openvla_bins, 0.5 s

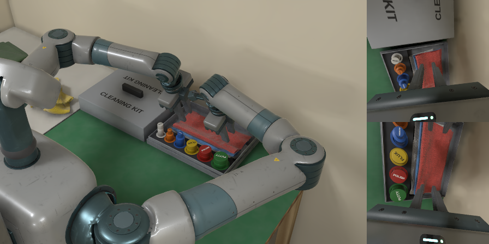R 146 40 1457, 22 50 84, 54 -78 32, 25. L 7 -28 1529, 22 51 83, 54 -77 33, 26. Base. Camera 1048, 0 -76 -65

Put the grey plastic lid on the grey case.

144 120 86 101 116 143 52 88 91 130 99 115 143 68 128 128 128
